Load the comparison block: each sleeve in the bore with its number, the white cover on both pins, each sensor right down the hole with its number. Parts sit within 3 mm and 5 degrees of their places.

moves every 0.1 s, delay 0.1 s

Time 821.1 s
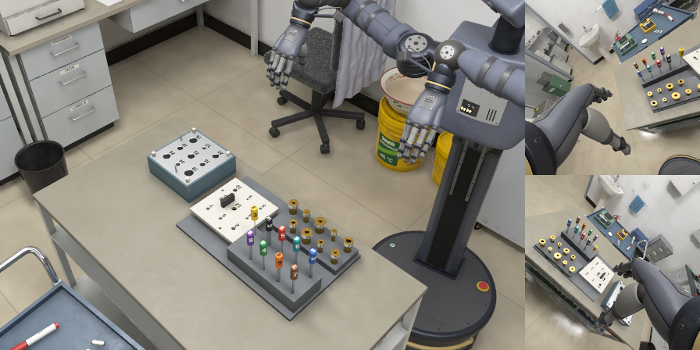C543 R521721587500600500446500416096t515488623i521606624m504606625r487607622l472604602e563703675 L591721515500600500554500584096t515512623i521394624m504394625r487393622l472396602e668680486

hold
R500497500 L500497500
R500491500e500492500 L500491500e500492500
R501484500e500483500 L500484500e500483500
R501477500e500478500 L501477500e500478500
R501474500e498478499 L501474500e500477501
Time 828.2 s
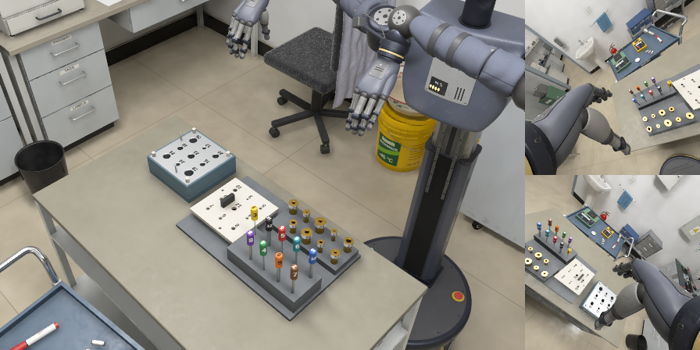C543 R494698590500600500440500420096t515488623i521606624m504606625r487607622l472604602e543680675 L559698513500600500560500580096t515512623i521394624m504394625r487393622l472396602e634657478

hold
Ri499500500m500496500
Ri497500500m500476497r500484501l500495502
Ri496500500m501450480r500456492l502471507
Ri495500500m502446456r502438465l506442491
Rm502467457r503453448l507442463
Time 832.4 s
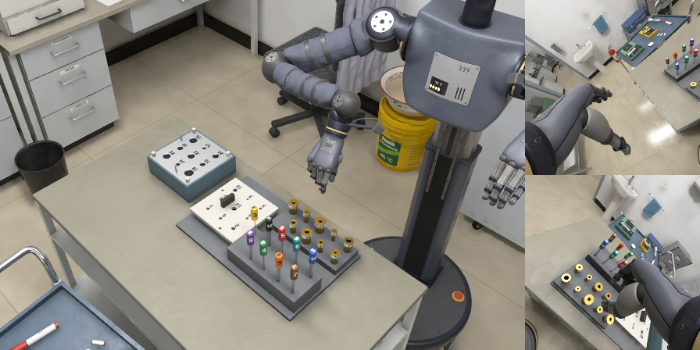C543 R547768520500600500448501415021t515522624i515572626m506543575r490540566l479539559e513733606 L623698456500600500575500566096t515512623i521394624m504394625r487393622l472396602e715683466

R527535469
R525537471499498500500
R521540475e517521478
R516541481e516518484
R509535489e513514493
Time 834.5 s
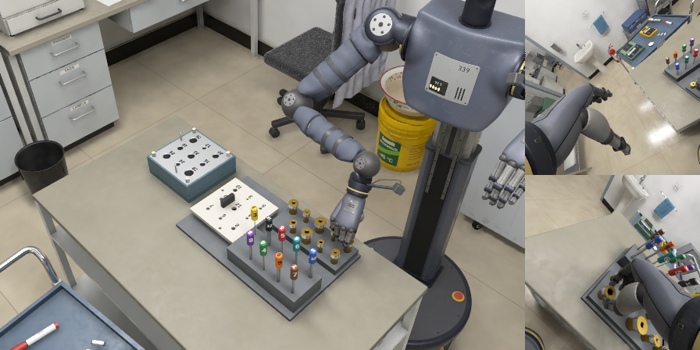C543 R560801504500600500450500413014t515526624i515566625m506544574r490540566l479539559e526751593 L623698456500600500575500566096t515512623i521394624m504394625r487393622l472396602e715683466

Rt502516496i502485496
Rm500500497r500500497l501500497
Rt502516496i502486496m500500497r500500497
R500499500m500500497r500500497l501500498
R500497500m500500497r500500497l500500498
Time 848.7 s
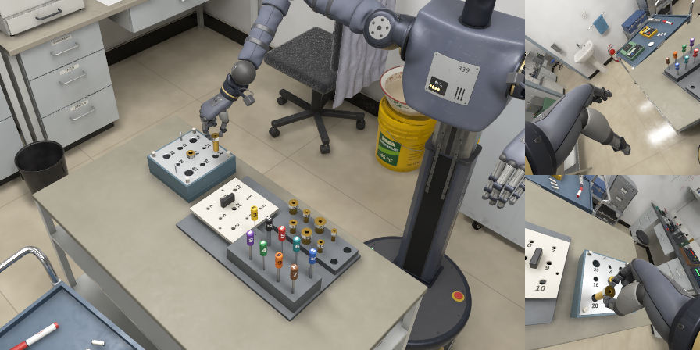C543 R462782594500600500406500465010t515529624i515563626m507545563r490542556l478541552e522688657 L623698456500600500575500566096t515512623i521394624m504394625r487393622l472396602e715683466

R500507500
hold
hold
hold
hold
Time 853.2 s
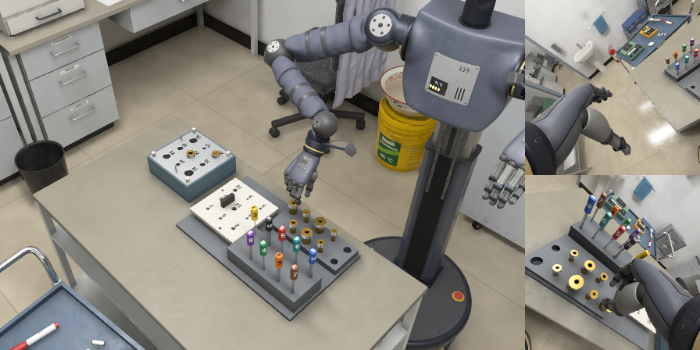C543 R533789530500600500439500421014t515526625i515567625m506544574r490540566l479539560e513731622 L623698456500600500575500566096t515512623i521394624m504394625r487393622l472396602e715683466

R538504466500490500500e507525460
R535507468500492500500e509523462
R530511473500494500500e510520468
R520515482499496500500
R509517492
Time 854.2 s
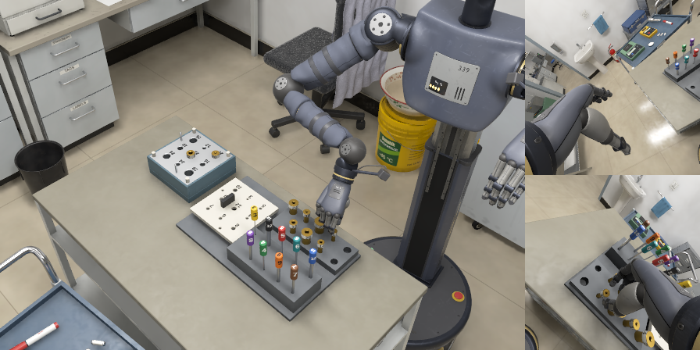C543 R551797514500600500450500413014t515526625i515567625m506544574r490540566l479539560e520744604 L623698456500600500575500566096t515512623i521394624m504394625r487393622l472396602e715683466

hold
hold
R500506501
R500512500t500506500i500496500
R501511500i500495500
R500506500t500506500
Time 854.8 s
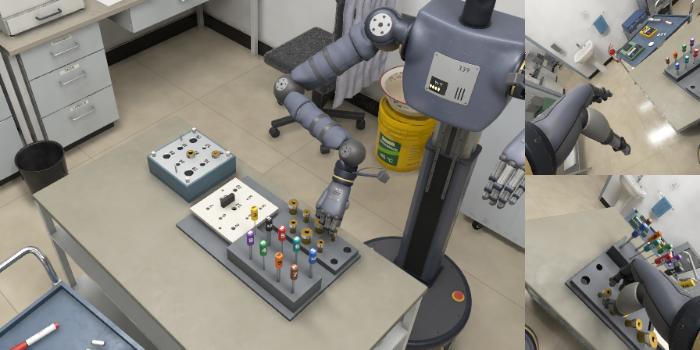C543 R551801514500600500450500413011t515529625i515565625m506544574r490540566l479539560e521746605 L623698456500600500575500566096t515512623i521394624m504394625r487393622l472396602e715683466

Rt500505500i501495500
Rt500505500i501495500
Rt500504499i500496499r500500499
Rt501509497i501491497m500500498r500500497l500500498
Rt501514495i502487495m500500497l501500497
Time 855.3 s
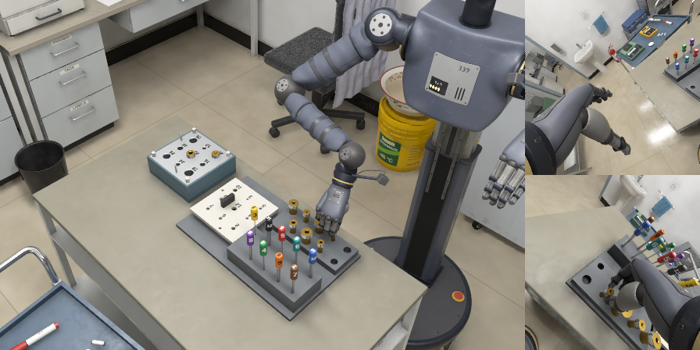C543 R551801514500600500450500413005t515533625i515562626m506544574r490540566l479539560e521746605 L623698456500600500575500566096t515512623i521394624m504394625r487393622l472396602e715683466

Rt501514495i502487495m500500497r500500497
R500499500t501515495i502486495m500500497r500500497l501501497
R500496500t502515495m500500497r500500497
R500488500m500500497r500500497l500500498
R500479501m500500497r500500497l500500498
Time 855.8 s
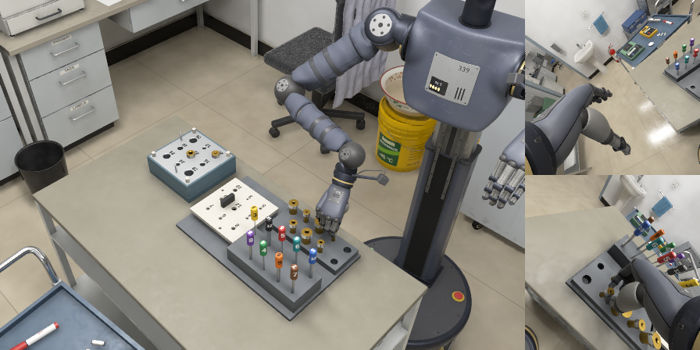C543 R551800514500600500450500413003t515534624i516560625m506544569r490540561l479540555e520745604 L623698456500600500575500566096t515512623i521394624m504394625r487393622l472396602e715683466

R497466503e490486498
R493457507m500500497r500501497l500501498e486480502
R483460516e484475516
R473469526501501500500m500500497l500501498e485471531
R468479530500507500500e490474535
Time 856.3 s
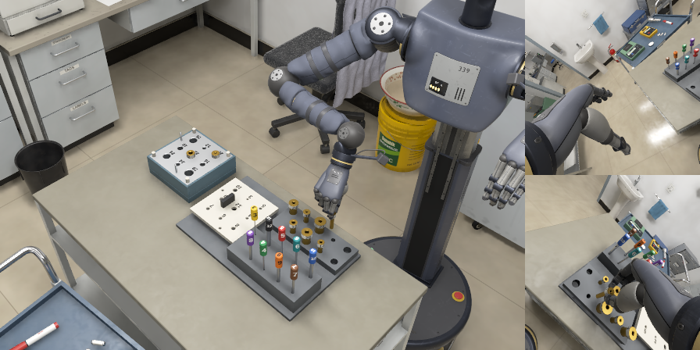C543 R546782518499600500450499413003t515534624i516560625m507544565r490541557l479541552e513734611 L623698455500600500575500566096t515512623i521394624m504394625r487393622l472396602e715683466

R468488530500513500500t503515495m500501498r499501499l500501499e494479533
R466494532500516499500
R464495534501516500500
R462497535501515500500r500502499
R461499536500513500500
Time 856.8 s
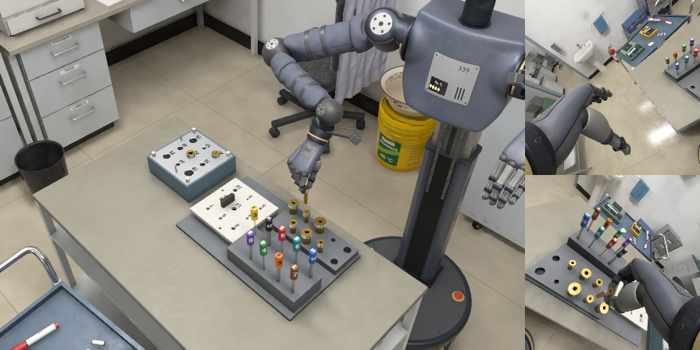C543 R527776536500600500430500428004t515534624i516560625m507545563r490542556l478542551e512722631 L623698456500600500575500566096t515512623i521394624m504394625r487393622l472396602e715683466

R460499537500513500500
R461499537500512500500
R461500536500512500500
R461500536500512501500
R461499536501512501500
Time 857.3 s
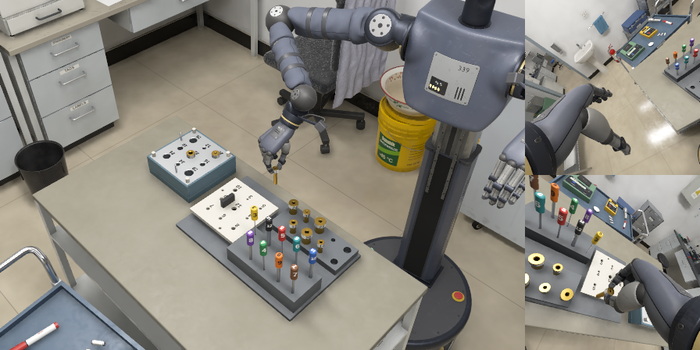C543 R505776555500600500416500446004t515534624i516560625m507545563r490543556l478542551e516704648 L623698456500600500575500566096t515512623i521394624m504394625r487393622l472396602e715683466

R461499536501512500500
R461500537500512500500
R461500537500512500500
R461499537500512500500
R461499536500512500500
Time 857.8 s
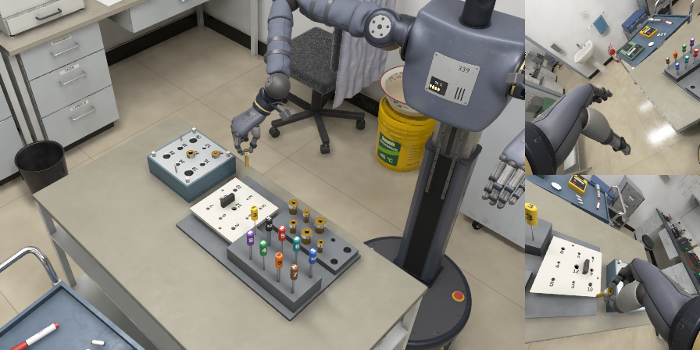C543 R484776575500600500406500467004t515534624i516560625m507545563r490543556l478542551e520691655 L623698456500600500575500566096t515512623i521394624m504394625r487393622l472396602e715683466

R461499536500512501500
R461500536500513501500
R463500535500514500500
R465501533500514500500
R468505530500511500500
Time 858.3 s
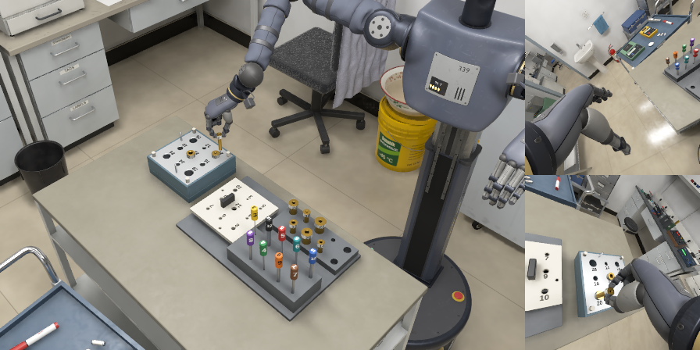C543 R463776594500600500400500490004t515534624i516560625m507545563r490543556l478542551e522687657 L623698456500600500575500566096t515512623i521394624m504394625r487393622l472396602e715683466

R473510526501507500500
R482515517501504501500
R491517509
R497513503
R499507501
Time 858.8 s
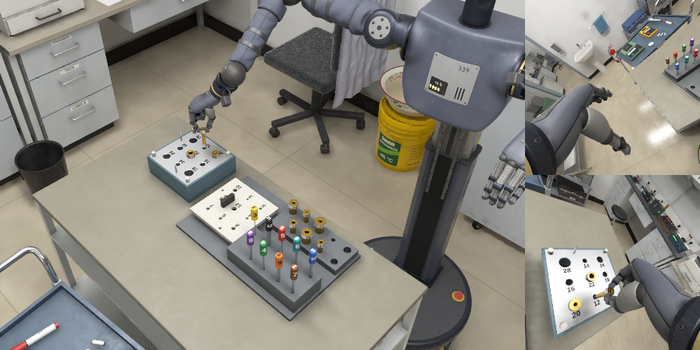C543 R452783604500600500400500500004t515534624i516560625m507545563r490543556l478542551e520691656 L623698456500600500575500566096t515512623i521394624m504394625r487393622l472396602e715683466

hold
R501501499
hold
hold
hold
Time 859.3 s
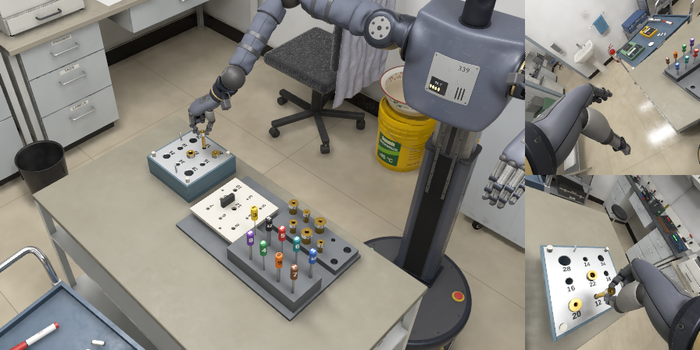C543 R452785604500600500400500500004t515534624i516560625m507545563r490543556l478542551e520692655 L623698456500600500575500566096t515512623i521394624m504394625r487393622l472396602e715683466

R501501499
R501502498501500501500
R501506499
R501510500501500500500
R500516500
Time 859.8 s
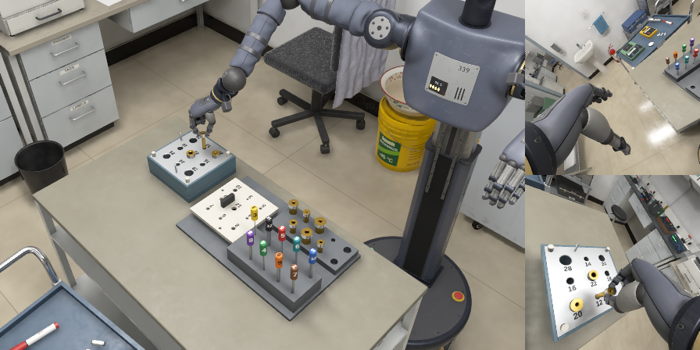C543 R452787603499600501400499500004t515534624i516560625m507545563r490543556l478542551e519694655 L623698456500600500575500566096t515512623i521394624m504394625r487393622l472396602e715683466

R500521500
R500522500
R500518500
R500512500
R500507500t502511497i502490497
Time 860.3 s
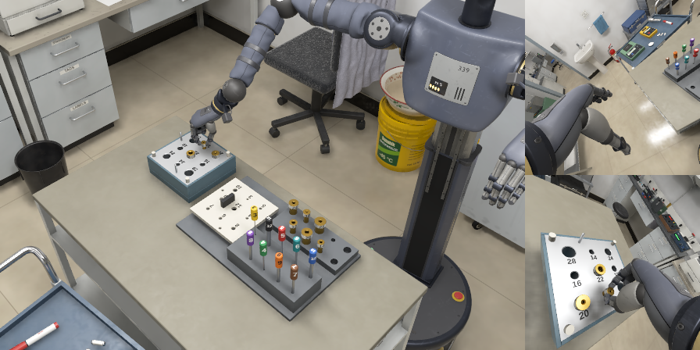C543 R452797603499600502400499500004t515534624i516560625m507545563r490543556l478542551e518700652 L623698456500600500575500566096t515512623i521394624m504394625r487393622l472396602e715683466

R500503500t501504499i501496499
R501501500t500499500i500501500
Rt500498500i499502500
R500501500t500497500i499503500
Rt500496500i500504500
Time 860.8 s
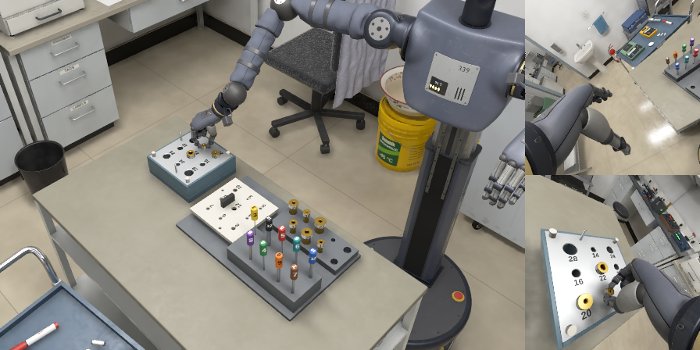C543 R452798603499600502400499500007t515532624i515563625m507545563r490543556l478542551e518700652 L623698456500600500575500566096t515512623i521394624m504394625r487393622l472396602e715683466

R500500500t500495500i500504500m500498503r500498504l501498503
Rt500494500m500499503l500499502
R500498500m500499509r500498507l500498505
R500490500t500496500r500500504
R502480498t500498500i500501500r500500502
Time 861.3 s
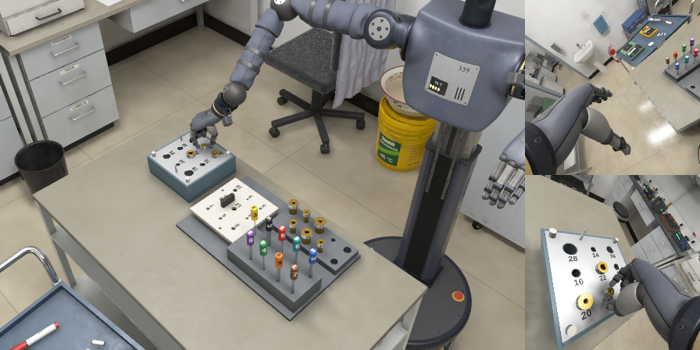C543 R452798603499600502400499500015t515525624i515567625m507543569r490541561l478540555e518699652 L623698456500600500575500566096t515512623i521394624m504394625r487393622l472396602e715683466

R510473490500499500500t499500500r500500502l501500502
R519473479500498500500t500501500m499500502r500500502
R525482471500492500500r500500502l501500502
R529493467500487500500r500500502l500500502
R532500463500486499500
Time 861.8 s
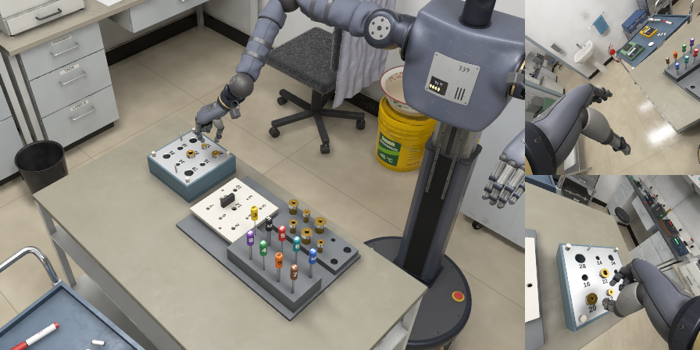C543 R461786594498600502400499492016t515525624i515568625m506543574r490541565l479539558e519694654 L623698456500600500575500566096t515512623i521394624m504394625r487393622l472396602e715683466

R534502460500486499500r500499501
R535502459500487499500
R536502458499488499500
R536501458499488500500
R536501459500488500500e493521486
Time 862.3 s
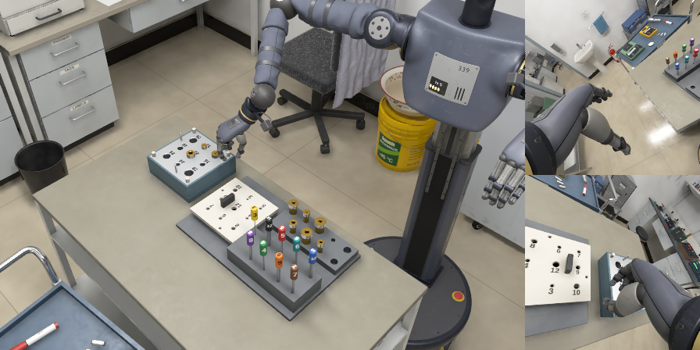C543 R480787572499600501405499468016t515525624i515568625m506543574r490540566l478539559e517703650 L623698456500600500575500566096t515512623i521394624m504394625r487393622l472396602e715683466

R536502459500487500500e492521482
R535502459500487499500
R535502459500488499500
R536502459499488499500
R536501459499488500500
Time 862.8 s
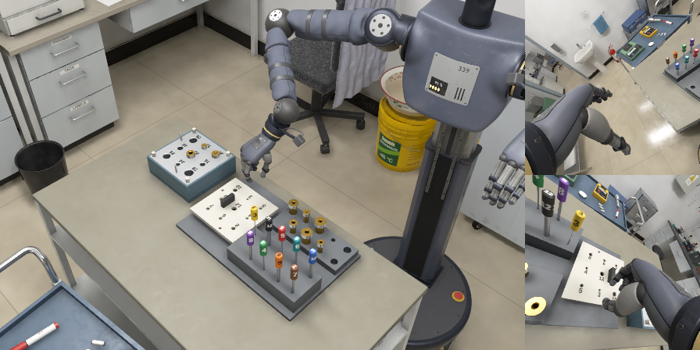C543 R500788550499600501415500447016t515525624i515568625m506543574r490540566l478539559e513716638 L623698456500600500575500566096t515512623i521394624m504394625r487393622l472396602e715683466

R536501459500488500500
R536501459500487500500
R535502459500487500500
R535502459500488499500e500521462
R536502459500488499500e501519461
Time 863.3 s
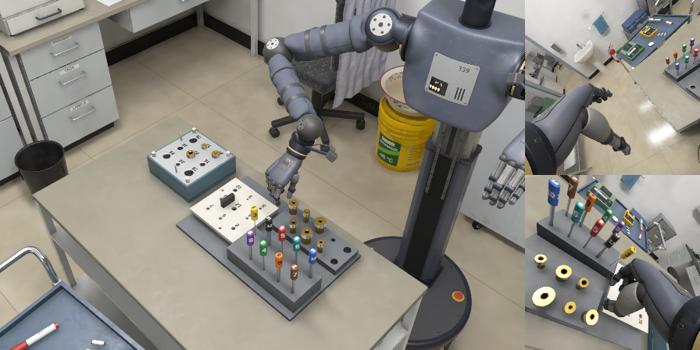C543 R519789528499600501430500429016t515525624i515568625m506543574r490540566l478539559e512730620 L623698456500600500575500566096t515512623i521394624m504394625r487393622l472396602e715683466

R535501460499487500500e503517462
R534502462499486500500
R530505466499488500500
R525510471500491500500
R517515480
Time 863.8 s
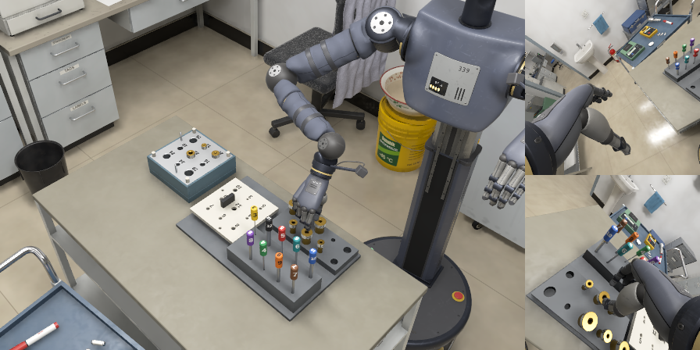C543 R537791508500600500448500414016t515525624i515568625m506543574r490540566l478539559e516739601 L623698456500600500575500566096t515512623i521394624m504394625r487393622l472396602e715683466

R510518489
R504514497
R501507500499500499500
hold
hold
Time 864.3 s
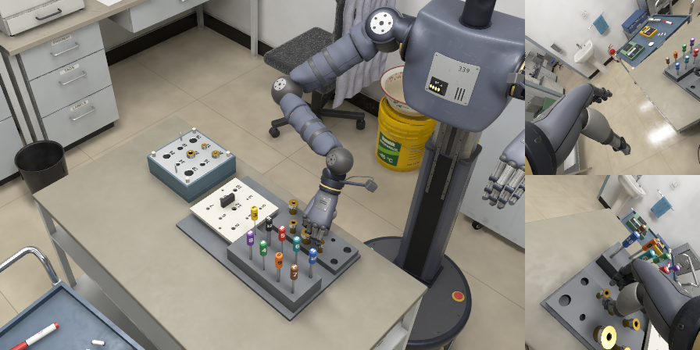C543 R541797503500600500450500413016t515525624i515568625m506543574r490540566l478539559e518742598 L623698456500600500575500566096t515512623i521394624m504394625r487393622l472396602e715683466

R500500500
hold
hold
hold
R499507500
R499513500t500504500i500496500
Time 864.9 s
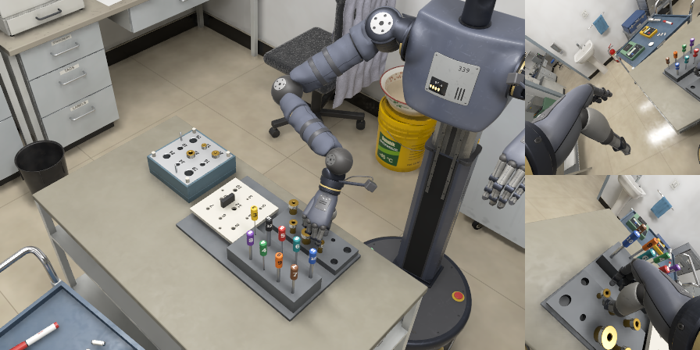C543 R541798503500600500450500413016t515525624i515568625m506543574r490540566l478539559e518742598 L623698456500600500575500566096t515512623i521394624m504394625r487393622l472396602e715683466

R500511500t500505500i500495500
R500505500i500495500
R500502500t500504500i500495500
Rt500504500i500495500
R500500500t500501500
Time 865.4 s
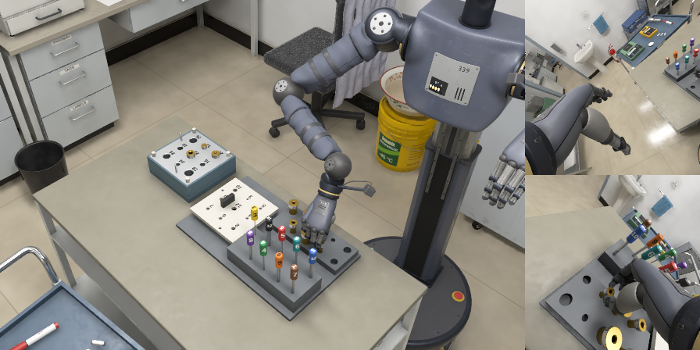C543 R541802503500600500450500413007t515531625i515563626m506543574r490540566l478539559e519744599 L623698456500600500575500566096t515512623i521394624m504394625r487393622l472396602e715683466

Rt500504499i501494498
Rt501510497i502489496m500500497r500500497l501500498
Rt501515495i502487495
R500499500m500500497r500500497l501500497
R500496500t501513496i501489496m500500497r500500497
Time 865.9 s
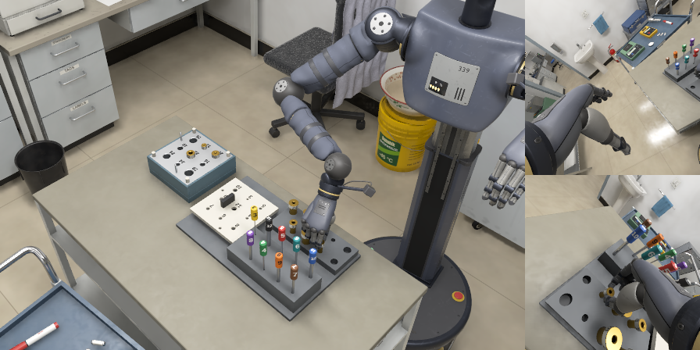C543 R541802503500600500450500413005t514532624i516560625m506543571r490540563l479539557e519744599 L623698456500600500575500566096t515512623i521394624m504394625r487393622l472396602e715683466

R500488500t502507498i501493498m500500497r500500497l501500498e495493498
R499478500t502506499i501494499m500500497r500500497l500500498
R497466503m500500497l500500498
R492457507t501508498i501492498m500500497r500501498l500500498
R481460515t501510497i501491497m500500497r500501498l500501498
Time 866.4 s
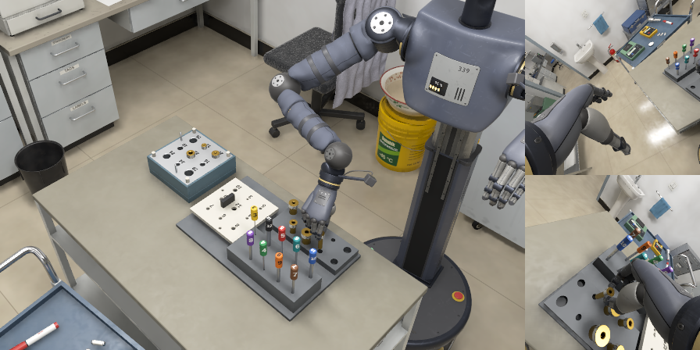C543 R539788504500600500450500413006t515531624i516561626m506544567r490540559l479540554e515738599 L623698456500600500575500566096t515512623i521394624m504394625r487393622l472396602e715683466

R470469523500501500500t501511497i501490497m500500497
R465480527500507500500t502512496i502488496m500501498r500501498l500501498e489476530
R465488527500513500500t502514496i502487496m500501498
R463493528501516500500i502486495r499501499l500501499
R460495530501516500500r499501499l500501499
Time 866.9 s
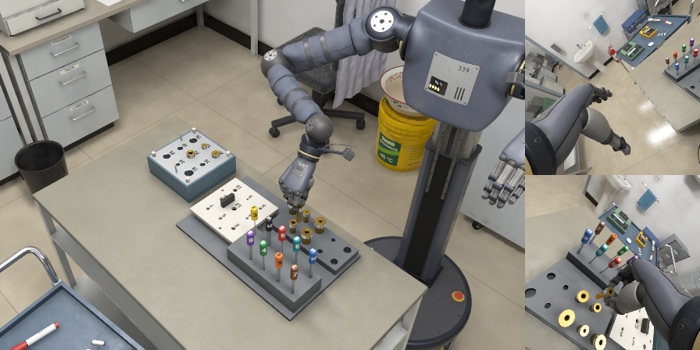C543 R521777518500600500437500422006t515532624i515560626m506545563r490541557l478541551e510727615 L623698456500600500575500566096t515512623i521394624m504394625r487393622l472396602e715683466

R458497532500515500500
R457498533500513500500r500502499
R457499533500512500500
R457500533500512500500
R457500533500513500500
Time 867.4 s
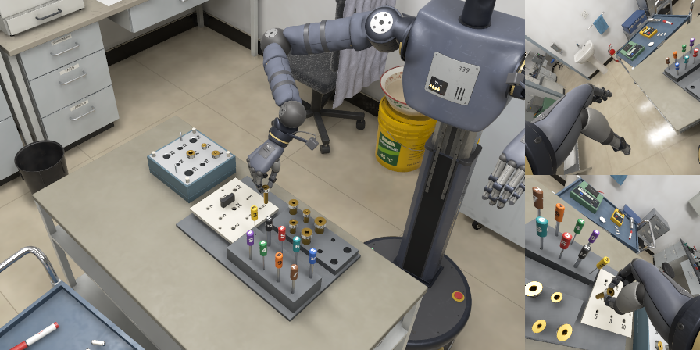C543 R497776535500600500420500441006t515532624i516560625m506545563r490543556l478542551e511718631 L623698456500600500575500566096t515512623i521394624m504394625r487393622l472396602e715683466

R458500532501512501500
R458499532501512501500
R457499533500512500500
R457499533500512500500
R458499532500512500500
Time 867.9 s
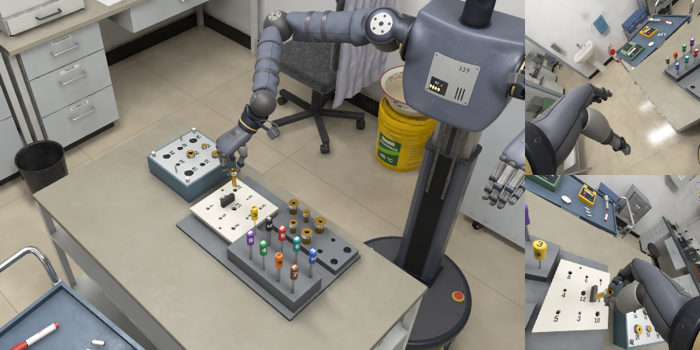C543 R474776553500600500408500461006t515532624i516560625m506545563r490543556l478542551e513710641 L623698456500600500575500566096t515512623i521394624m504394625r487393622l472396602e715683466

R458500532500512501500
R457500533500512501500e501491505
R457499532500512500500e500491503
R458499532500512500500e500496501
R460500532500513501500
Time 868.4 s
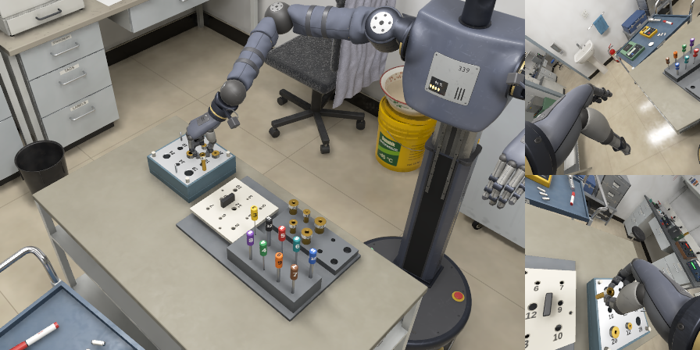C543 R450776570500600500402500482006t515532624i516560625m506545563r490543556l478542551e513706643 L623698456500600500575500566096t515512623i521394624m504394625r487393622l472396602e715683466

R462501530500514501500
R464504527500512501500
R469510523500508500500
R480516515
R490517508
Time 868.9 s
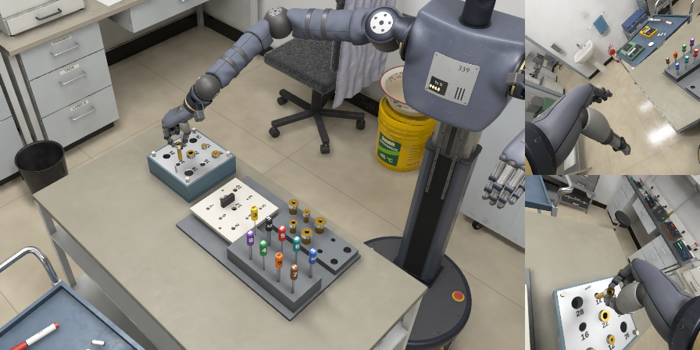C543 R433781583500600500400500500006t515532624i516560625m506545563r490543556l478542551e512710640 L623698456500600500575500566096t515512623i521394624m504394625r487393622l472396602e715683466

R498513502
R500506501t503515496i502487496
R501502500
hold
hold
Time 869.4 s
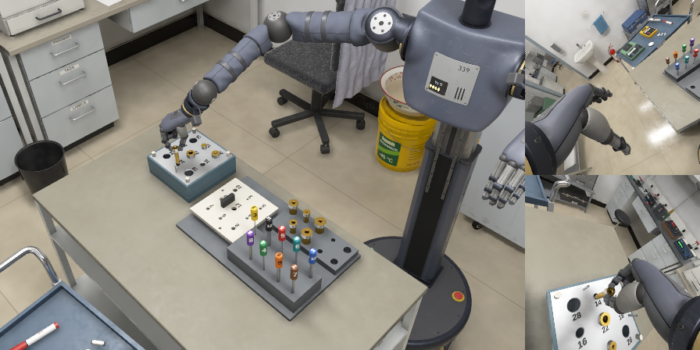C543 R432784584500600500400500499006t516532624i515561626m506545563r490543556l478542551e512712639 L623698456500600500575500566096t515512623i521394624m504394625r487393622l472396602e715683466

R500500499
hold
hold
R501500499501500502500
R501501498501500503500
R501505499501500502500
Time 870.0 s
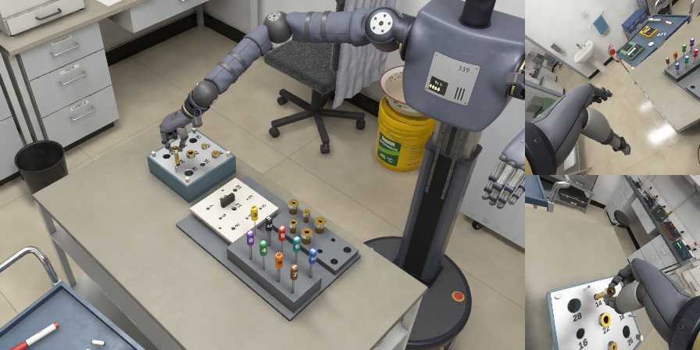C543 R432785583498600501400498499006t516532624i515561626m506545563r490543556l478542551e512712639 L623698456500600500575500566096t515512623i521394624m504394625r487393622l472396602e715683466

R501509500
R500516500
R500522500
R500522500
R500518500t501513496i502485495
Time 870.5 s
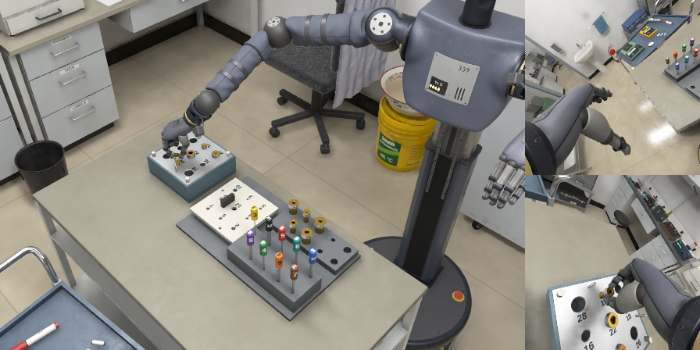C543 R432794583497600501400497499006t516532624i515561626m506545563r490543556l478542551e512716636 L623698456500600500575500566096t515512623i521394624m504394625r487393622l472396602e715683466

R500511500
R501507500t501510497i502489496
R500503501t501503499i501496499
R500502500t501499500i500501500
Rt501498500i500503500
